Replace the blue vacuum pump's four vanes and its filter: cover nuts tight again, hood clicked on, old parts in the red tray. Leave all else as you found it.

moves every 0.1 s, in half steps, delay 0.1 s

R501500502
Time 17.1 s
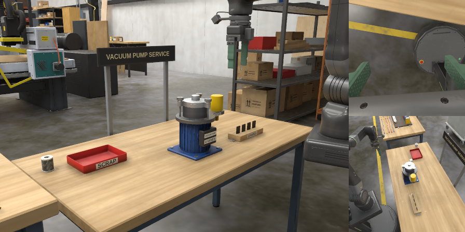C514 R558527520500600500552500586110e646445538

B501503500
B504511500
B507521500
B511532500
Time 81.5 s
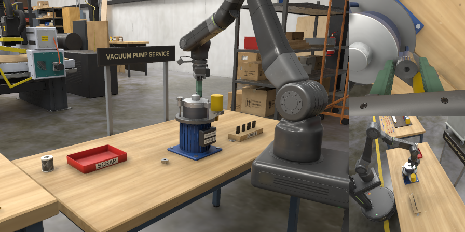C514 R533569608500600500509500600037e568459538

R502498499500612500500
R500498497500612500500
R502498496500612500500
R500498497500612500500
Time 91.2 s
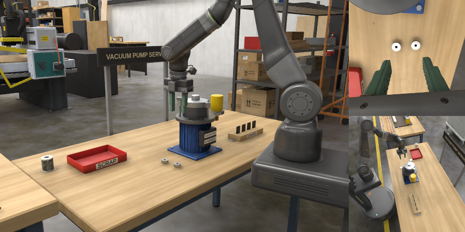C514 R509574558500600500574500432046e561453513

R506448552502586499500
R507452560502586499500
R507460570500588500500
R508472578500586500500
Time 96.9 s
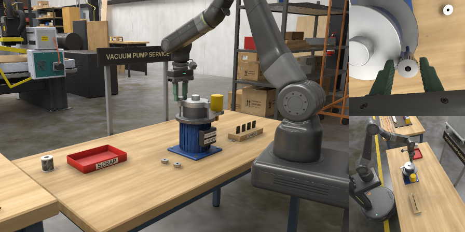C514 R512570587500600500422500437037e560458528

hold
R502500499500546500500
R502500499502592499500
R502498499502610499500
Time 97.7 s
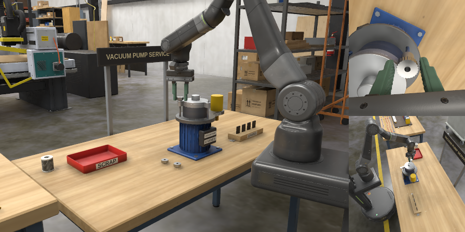C514 R512570587500600500407501538037e560458528

R500500497500612500500
R500500497500612500500
R500498497500612500500
R502498499500612500500
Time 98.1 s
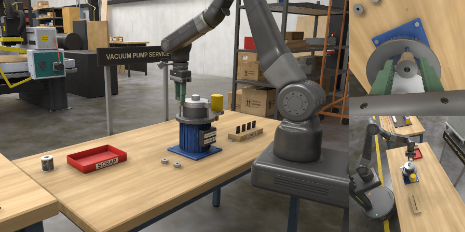C514 R512570587500600499466501594037e560458528

R502498499502610499500
R502498499502610499500
R500498497500612500500
R502498499500612500500
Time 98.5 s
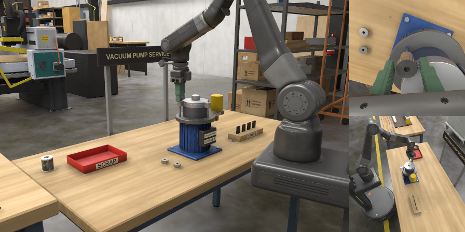C514 R512570586500600500547500588037e560458528

R502500499500612500500
R502500499501612502500
R503498498501612502500
R503498498500612500500
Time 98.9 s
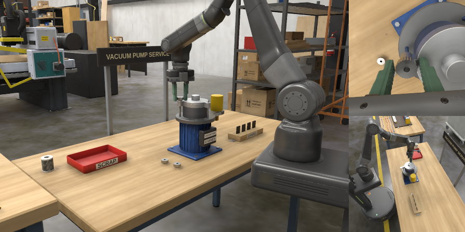C514 R512570587500600500597500524037e560458528

R500498497500612500500
R499498498500612500500
R502498499500610500500
R502500499500610500500
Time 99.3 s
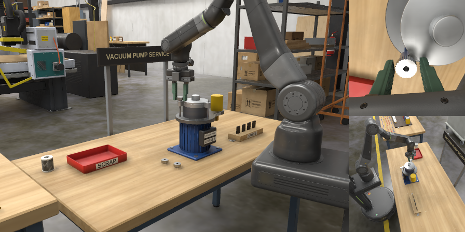C514 R512570586500600500583500444037e560458528

R502500499500612500500
R500498497501612502500
R502498499501604502482
R502498499500564500500
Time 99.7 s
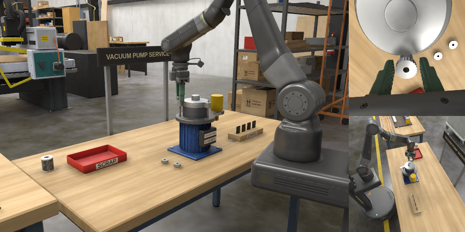C514 R512570586500600500515500401037e560458528

R502498499500512500500
R502498499500454500500
R502498496500412500500
R502498496500392500500
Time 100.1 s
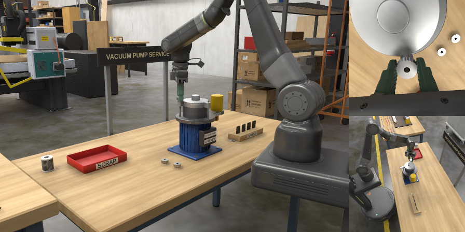C514 R512570587500600500521500402027e560458528

R502498496500388500500
R502498496500388500500
R502498496500388500500
R502498496500388500500
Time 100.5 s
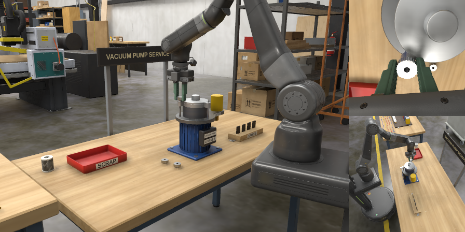C514 R512570587500600500586500449027e560458528

R502498496500388500500
R504498495500388500500
R504498495500388500500
R504498495500388500500
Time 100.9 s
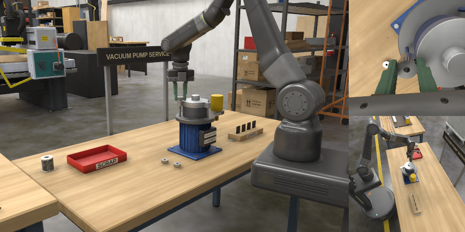C514 R512570587500600500596500529027e560458528

R504498495500386500500
R504498495500386500500
R504498495500388500500
R504498495500388500500
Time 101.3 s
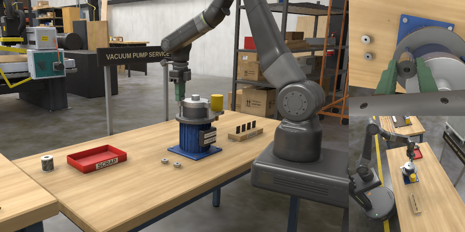C514 R511570587500600500542500591027e560458528

R504498495500388500500
R505498496500388500500
R505498496500388500500
R505498496500388500500
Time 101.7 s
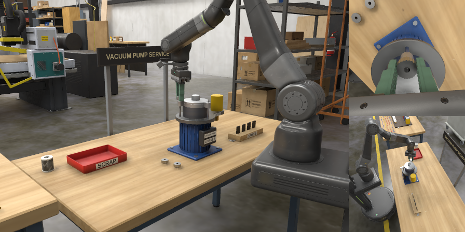C514 R511570587500600500462500592027e560458528

R505498496500388500500
R505498496500388500500
R503498498500388500500
R503498498500388500500
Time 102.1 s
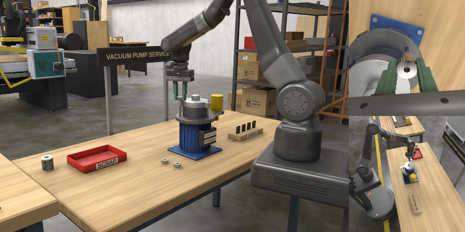C514 R512569586500600500406500534027e560458528

R503498498500388500500
R503498498500388500500
R503498498500394500510
R503498498500434500500
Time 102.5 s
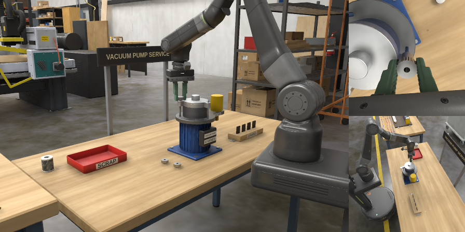C514 R512569586500600500411500454027e560458527

R503498498500476500500
hold
hold
hold
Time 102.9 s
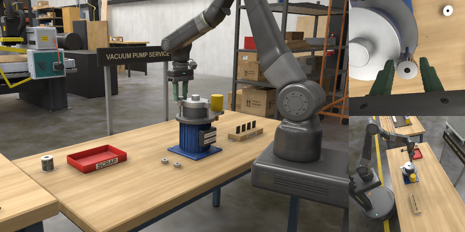C514 R512569586500600500422500437037e560458527

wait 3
R500498497500546500500
R500498497500592500500
R502498499500610500500
R502498499500612500500
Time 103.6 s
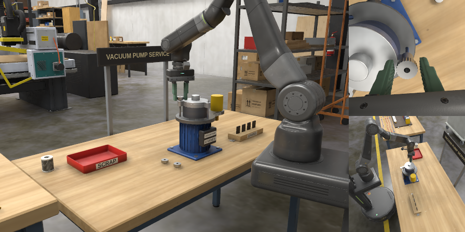C514 R512569586500600500403500476037e560458527

R502500499500612500500
R502500499500612500500
R502498499500612500500
R500498497500612500500
